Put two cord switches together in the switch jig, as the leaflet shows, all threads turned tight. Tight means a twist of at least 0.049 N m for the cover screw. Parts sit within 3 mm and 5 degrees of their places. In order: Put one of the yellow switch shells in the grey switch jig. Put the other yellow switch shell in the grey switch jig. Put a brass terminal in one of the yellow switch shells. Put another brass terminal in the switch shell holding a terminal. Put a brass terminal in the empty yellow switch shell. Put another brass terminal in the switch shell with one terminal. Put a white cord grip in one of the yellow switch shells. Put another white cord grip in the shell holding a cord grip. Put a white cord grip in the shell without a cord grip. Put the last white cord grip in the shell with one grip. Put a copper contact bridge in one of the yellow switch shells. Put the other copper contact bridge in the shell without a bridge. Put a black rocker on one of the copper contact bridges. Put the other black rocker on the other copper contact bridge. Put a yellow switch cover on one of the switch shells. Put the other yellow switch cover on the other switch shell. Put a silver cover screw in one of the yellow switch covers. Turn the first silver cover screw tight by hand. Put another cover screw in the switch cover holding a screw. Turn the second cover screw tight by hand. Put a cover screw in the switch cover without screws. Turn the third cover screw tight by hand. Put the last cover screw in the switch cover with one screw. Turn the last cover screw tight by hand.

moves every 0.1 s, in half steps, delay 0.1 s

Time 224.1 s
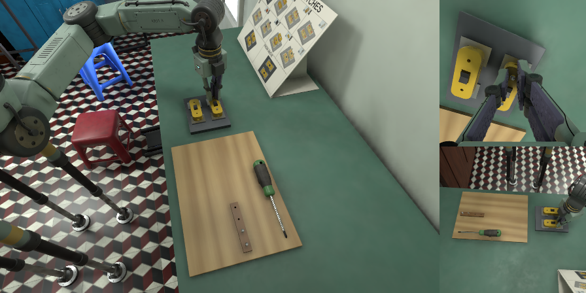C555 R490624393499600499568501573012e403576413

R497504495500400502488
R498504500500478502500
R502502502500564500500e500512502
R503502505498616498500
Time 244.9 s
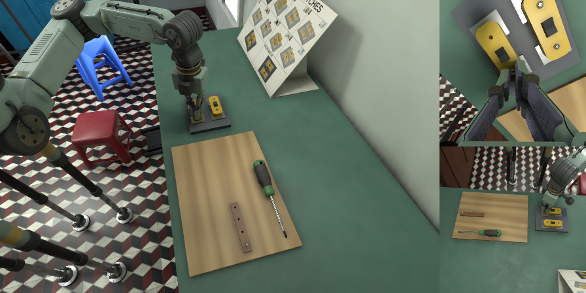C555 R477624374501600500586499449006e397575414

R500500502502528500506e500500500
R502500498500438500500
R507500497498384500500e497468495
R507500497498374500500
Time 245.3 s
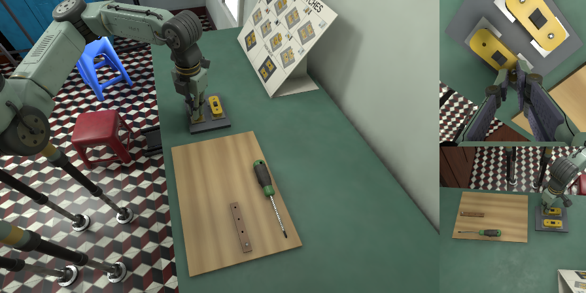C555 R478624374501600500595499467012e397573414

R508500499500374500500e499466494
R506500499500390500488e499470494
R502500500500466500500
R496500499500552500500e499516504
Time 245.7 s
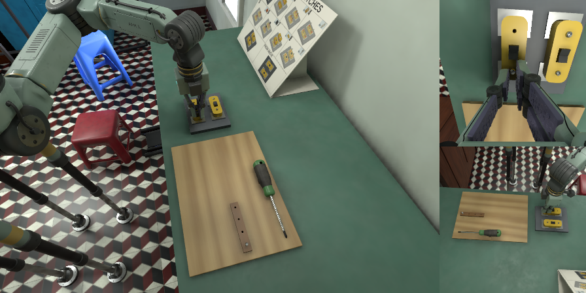C555 R479624374501600500595499531007e397568413

R494500499500602500500
R494500501500614500500e495528507
R493500503500614500500
R495500503502606500500e499522504
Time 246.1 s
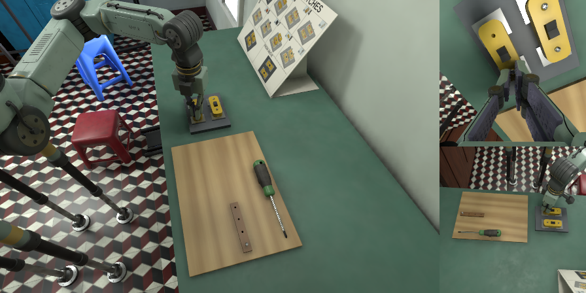C555 R478624374501600500590499457006e397574414

R498500502502568500500
R498500500502530500500
R500500500
hold
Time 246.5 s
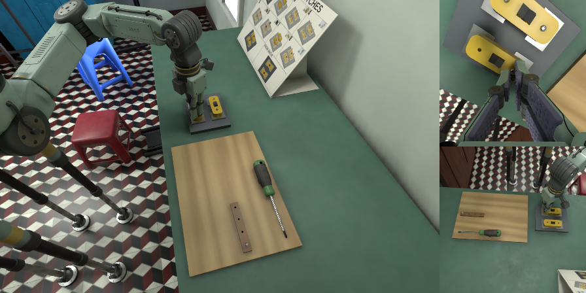C555 R477624374501600500573500431005e397576414

R500500500500492500510
R502500498498454500506
R504500499498414500500e496478497
R506502499500392500500
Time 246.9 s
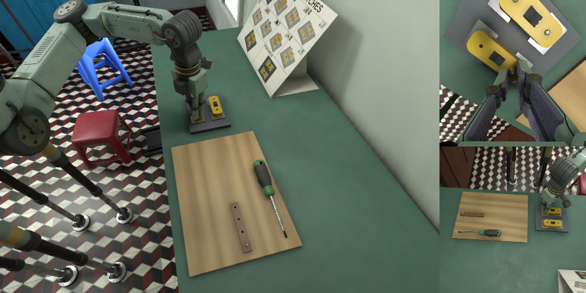C555 R478624374501600500590499456012e397574414

R506500499500388500500e499466494
R506500499498386500500
R504500501498400500488e499472494
R500500500500478500500
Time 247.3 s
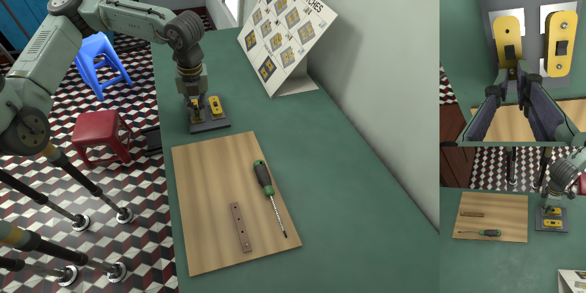C555 R479624374501600500595499531009e397568413

R496498499500566500500e499516504
R494500499500616500500
R494500501502626500500e499528506
R494500501502628500500
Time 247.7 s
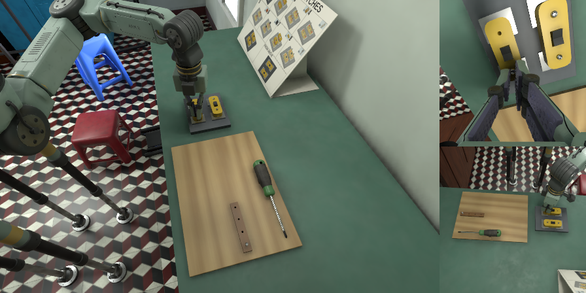C555 R478624374501600500595499470006e397573414

R495500503502610500510e499522504
R500500502500526500505
R502500498500438500500e498484498
R505500497498386500500e499474496
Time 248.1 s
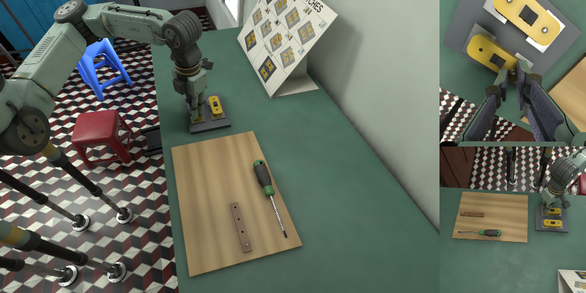C555 R477624374501600500586499448011e397575414

R506500499498376500500e499468494
R508500499498374500500
R506500499500392500489e501472494
R502500500500472500500
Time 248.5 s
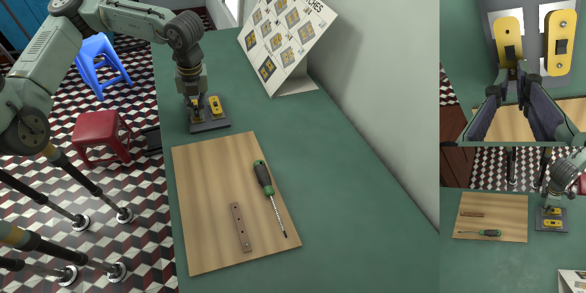C555 R479624374501600500596499530008e397569413

R496498499500564500500e497512504
R494500499500614500500
R494500501502624500500e499528506
R493500503502624500500
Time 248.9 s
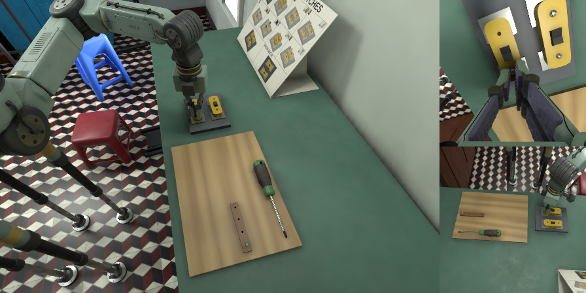C555 R478624374501600500595499469006e397573414

R493500503502608500510e499524504
R498500500500526500506
R502500498500438500500e498482498
R507500497498386500500e501468494
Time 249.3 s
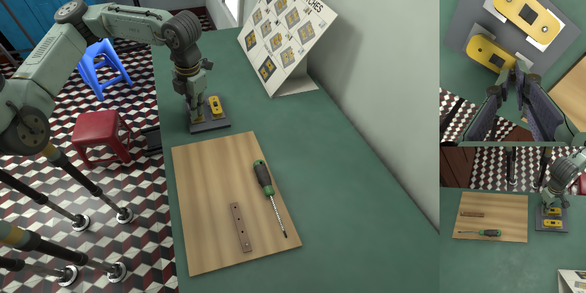C555 R477624374501600500585499448011e397575414

R506500499498376500500
R508498499498374500500e499468494
R506500501500388500488e499470494
R502500500500472500500
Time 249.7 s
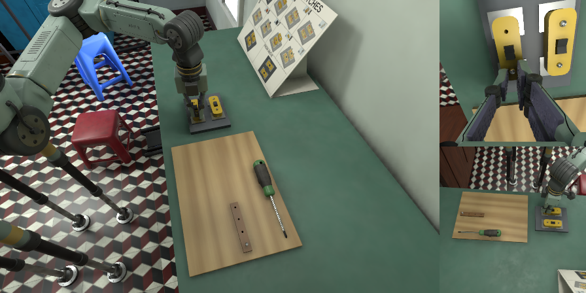C555 R479624374501600500596499529009e397569413

R496500499500562500500e499516504
R494500499500614500500
R494500501502626500500e499528506
R494500501502626500500
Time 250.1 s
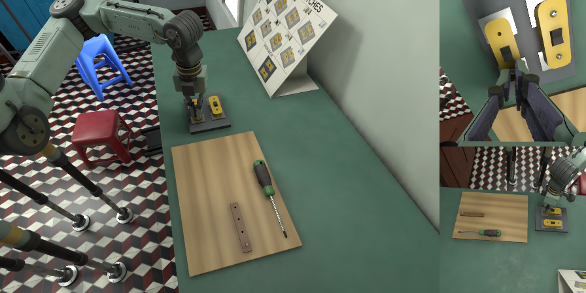C555 R478624374501600500595499470006e397573414

R493500503502610500510e499524504
R500500502500526500506
R504500499498436500500e498482498
R507500497498386500500
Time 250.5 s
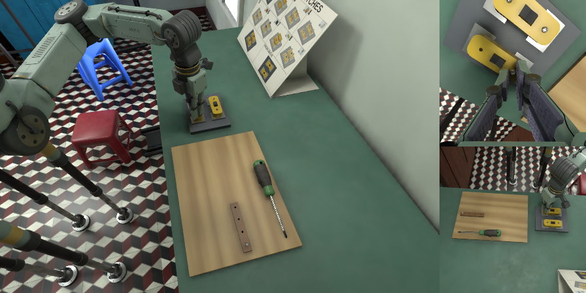C555 R478624374501600500586499448012e397575414

R506500499500376500500e499466494
R506500499500372500500
R506500501498392500488e497468493
R502500500498470500500
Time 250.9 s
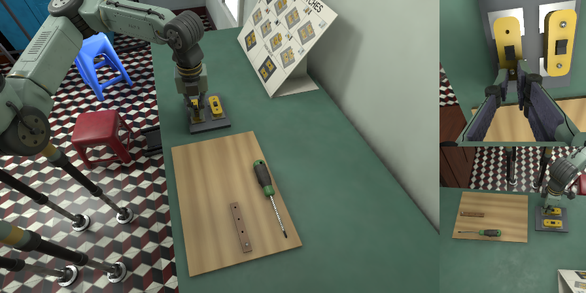C555 R479624374501600500596499529009e397569413

R496500499500554500500
R494500499502602500500e501528506
R494500501502614500500
R494500501502614500500e499522504
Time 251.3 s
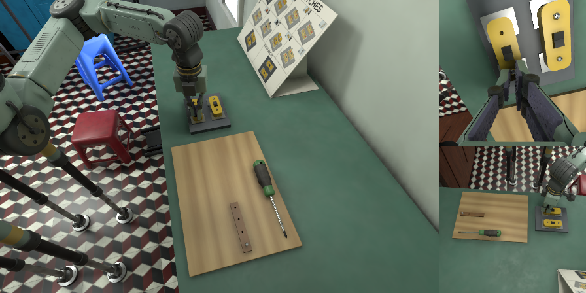C555 R478624374501600500597499476006e397573414

R495500503500606500500
R497498504500570500500
R498500502500530500500
hold
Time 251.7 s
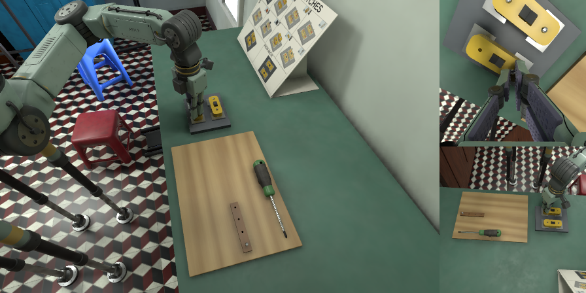C555 R477624374501600500573499432006e397577414

hold
hold
R502500498500454500510e500486498
R505500497500410500506e501474496
R507498497500386500500
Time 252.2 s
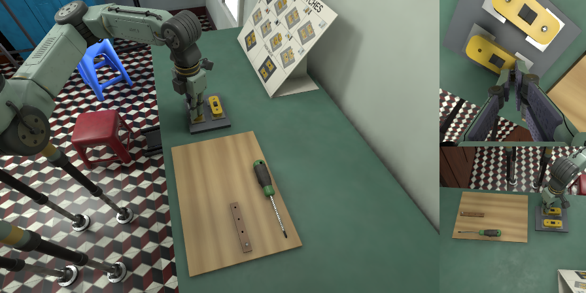C555 R477624374501600500585499448007e397574414

R506500499498388500500e501472494
R506500501498384500500
R504500501498400500488e501470492
R502500500500480500500
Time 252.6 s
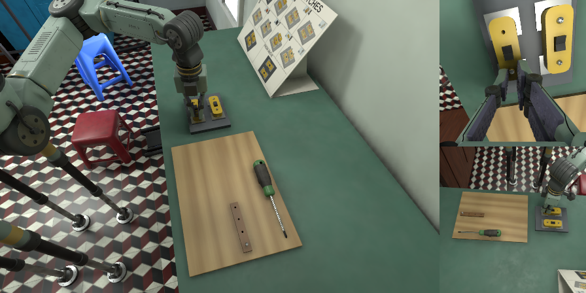C555 R479624374501600500597499524011e397569413

R498500500500566500500e499516504
R494500499500616500500
R492500501502628500500e499530506
R493500503502626500500e497526506
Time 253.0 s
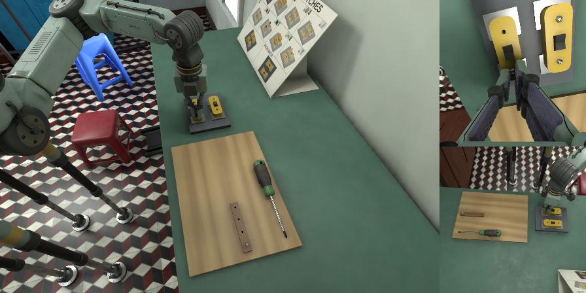C555 R478624374501600500598499480006e397574414

R495500503502608500510
R500500502500528500506
R502500498500438500500e498482498
R505500497498386500500
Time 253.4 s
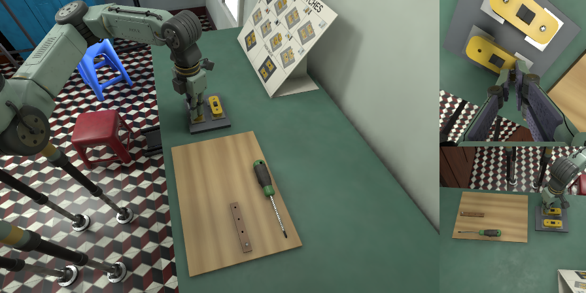C555 R477624374501600500579499439012e397576414

R507500497498372500500e499464494
R508500499498374500500
R506500501500388500488e501468492
R500500500500474500500
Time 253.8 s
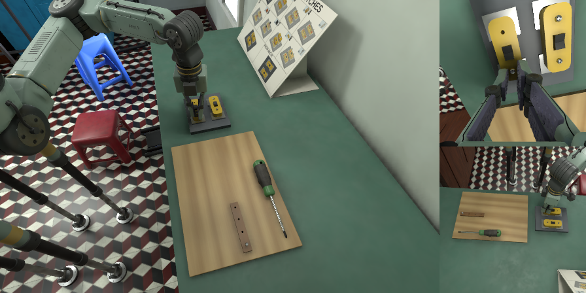C555 R479624374501600500598499521011e397569413

R496498499500562500500e497514504
R494500499500616500500
R494500501502624500500e499526506
R494500501502626500500
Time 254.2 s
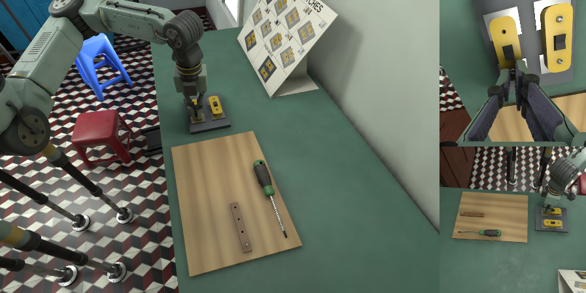C555 R478624374501600500598499480006e397574414

R495500503502608500510e499522504
R500500502500528500506
R502500498500440500500e498482498
R507500497498384500500
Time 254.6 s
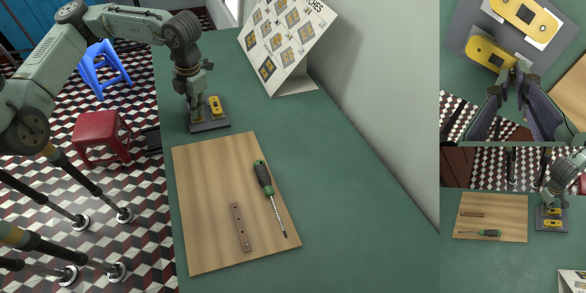C555 R477624374501600500579499439012e397575414

R506500499498374500500e503468492
R508500499498374500500
R504500501500392500488e499470494
R500500500500472500500
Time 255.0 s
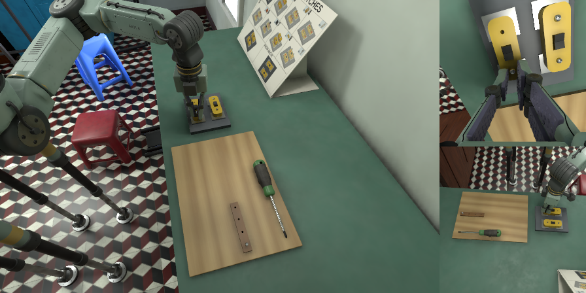C555 R479624373501600500598499521011e397570413

R496500499500562500500e500510502
R494500499500614500500
R494500501502626500500e499528506
R493500503502626500500
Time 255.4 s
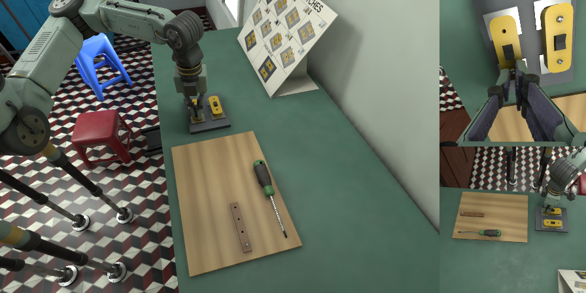C555 R478624374501600500598499480006e397574414

R495500503502608500510e499524504
R500500502500530500505
R502500498498436500500e498484498
R505500497498386500500
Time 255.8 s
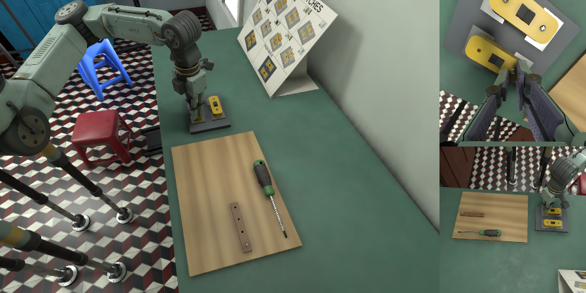C555 R477624374501600500580499439011e397576414

R507500497500376500500e501466494
R508500499500374500500
R506500501498388500489e501468492
R502500500498466500500
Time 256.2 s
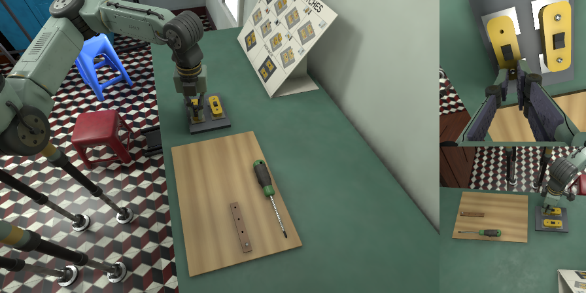C555 R479624374501600501598499521010e397570413

R496498499500554500500e500510502
R494500499500604500500
R494500501502612500500e499528506
R493500503502614500500
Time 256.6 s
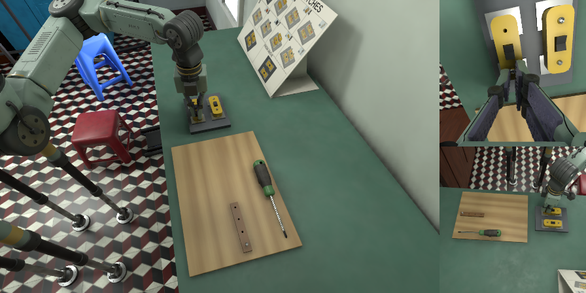C555 R478624374501600500599499486006e397574414

R495500503502606500500e499522504
R498500502500570500500
hold
hold
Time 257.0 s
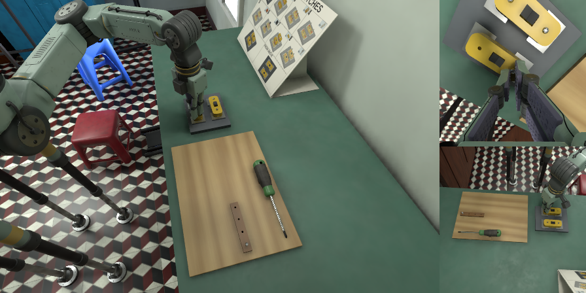C555 R477624374501600500573499432006e397577414

hold
R502500498500456500510
R504500499500410500506e501476496
R507500497500386500500
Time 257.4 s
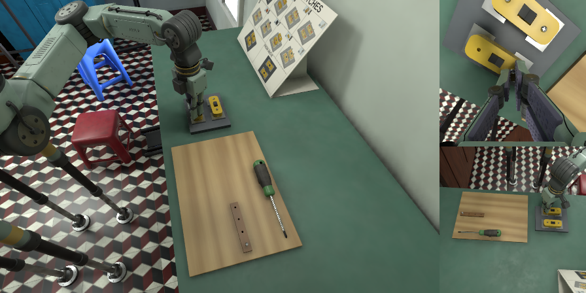C555 R477624374501600500585499447007e397575414

R506500499500386500500e501468494
R506500499498386500500
R504500501498400500488e499472494
R500502500500480500500
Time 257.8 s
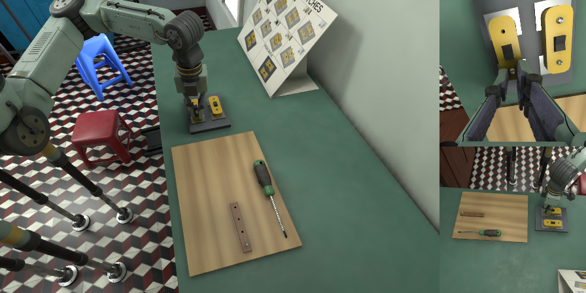C555 R479624373501600500597499523011e397570413

R496500501500564500500e497514504
R494500499500614500500
R494500501502626500500e499530506
R493500503502624500500
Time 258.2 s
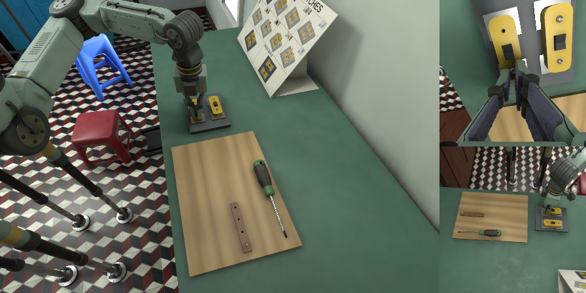C555 R478624373501600500598499480006e397574414

R495500503500608500510e497520504
R498500502500530500506
R502500498500438500500
R507500497500386500500e501474496
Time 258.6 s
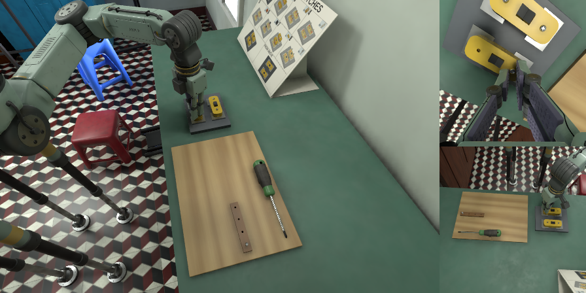C555 R477624374501600500580499440012e397576414

R509500497498374500500
R508500499498374500500e499466494
R506500501498392500488e499470494
R500500500500472500500
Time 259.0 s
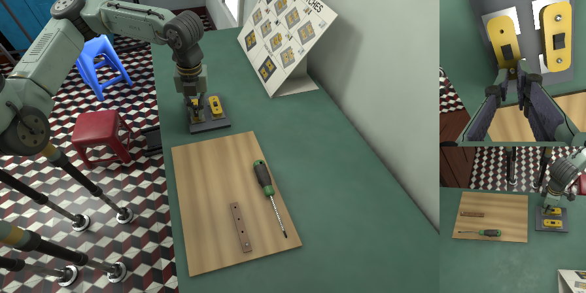C555 R479624374501600500598499522011e397569413

R496500499500564500500e499516504
R494500499502614500500
R494500501502626500500e499530506
R493500503502628500500
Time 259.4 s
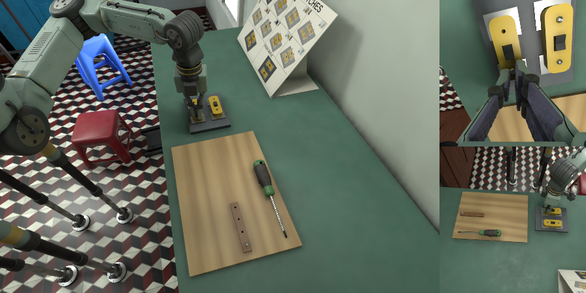C555 R478624373501600500598499481006e397574414

R495500503500612500510e499526504
R498500502500528500506
R502500498500440500500e498480498
R505500497500386500500
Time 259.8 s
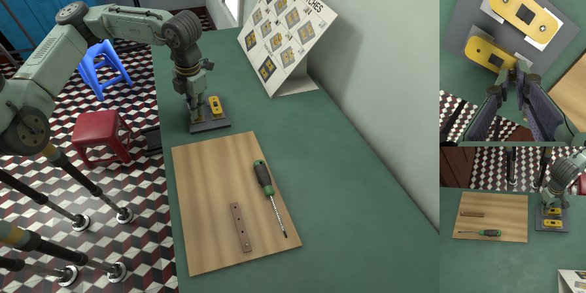C555 R477624374501600500580499440012e397576414

R507500497498376500500e501468494
R508500499498374500500
R506500501498388500488e497468493
R502500500500472500500
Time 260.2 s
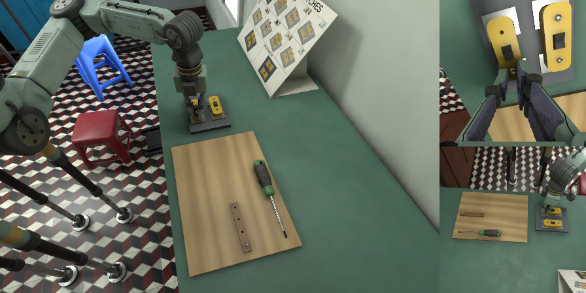C555 R479624374501600500598499521011e397570413

R496500499502562500500
R494500499502616500500e501530506
R494500501500624500500
R493500503500628500500e497528506
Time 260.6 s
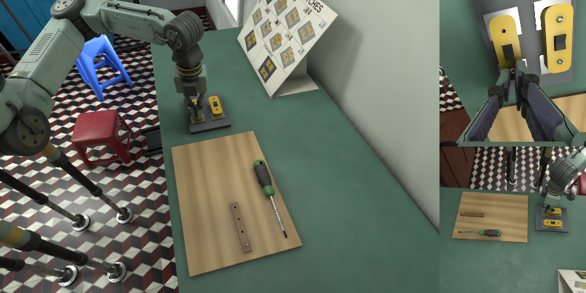C555 R478624373501600500598499480006e397574414

R495500503500608500510
R498500502502528500506
R502500498500438500500e501480496
R507500497500386500500
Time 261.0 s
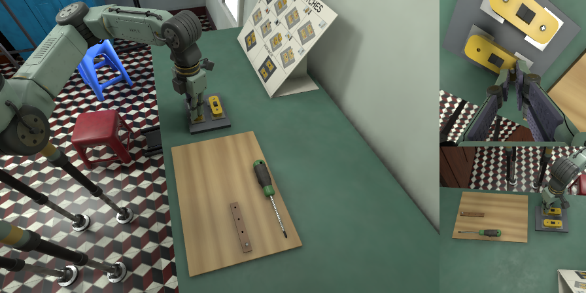C555 R477624374501600500579499439012e397576414

R506500499498372500500e499466494
R508500499498374500500
R506500501498388500488e499470494
R502500498500468500500
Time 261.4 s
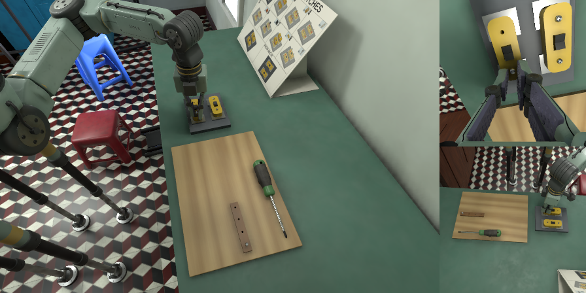C555 R479624374501600500598499521011e397570413

R496500499502554500500
R494500499500604500500e499528506
R494500501500614500500
R493500503502612500500e499524504
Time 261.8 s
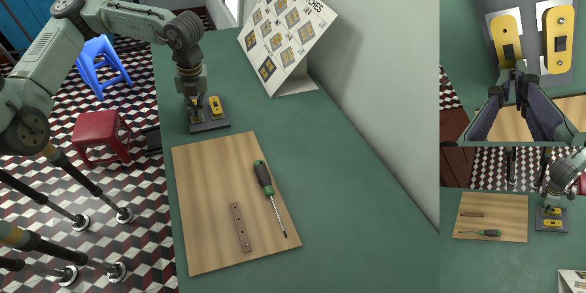C555 R478624374501600500599499485006e397574414

R495500503502606500500
R498500502502570500500
R498500502500530500500
R500500500
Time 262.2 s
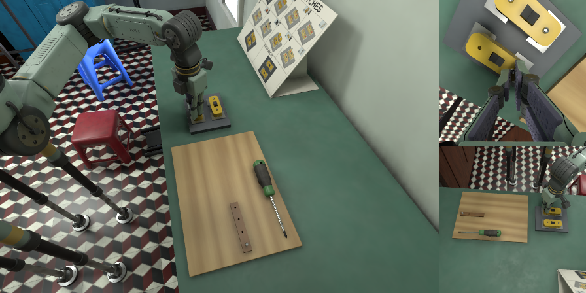C555 R477624374501600500574500432005e397578415

hold
hold
hold
R502500498500456500510e498482498
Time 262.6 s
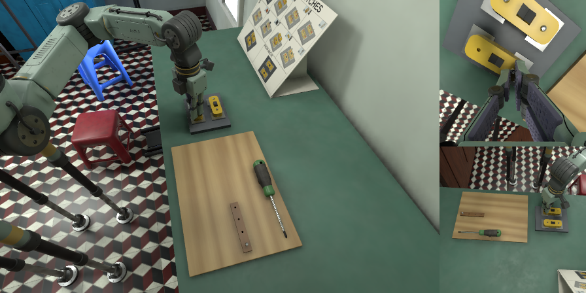C555 R477624374501600500573500432005e397578415

R505500497500410500506
R507500497498386500500e499470496
R506500499498388500500
R506500501498386500500e497472495
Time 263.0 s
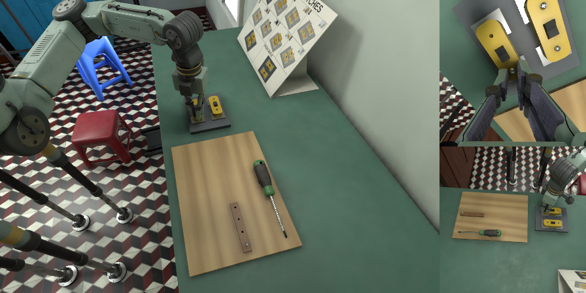C555 R478624374501600500600499494012e397573414

R504500501500400500488
R500500500500480500500e500494498
R496500499500568500500
R494500499500614500500e499528506
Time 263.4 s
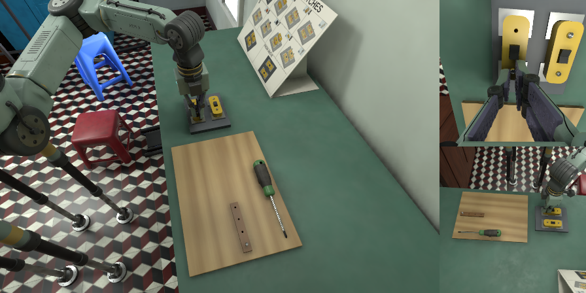C555 R478624374501600500599499513006e397572413

R494502501502624500500
R493500503502628500500e497526506
R495500503500612500510
R498500502500528500506e496502501
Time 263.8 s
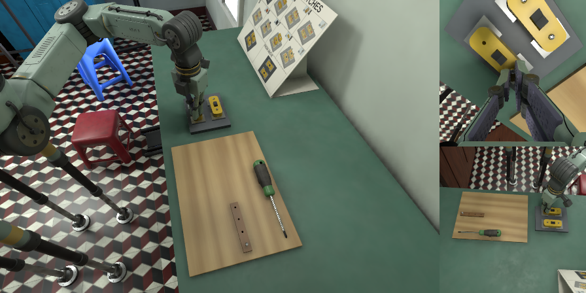C555 R477624374501600500575500434007e397577414

R505500497500436500500
R507500497500386500500e501472496
R507502497498374500500
R506500501498374500500e495468495
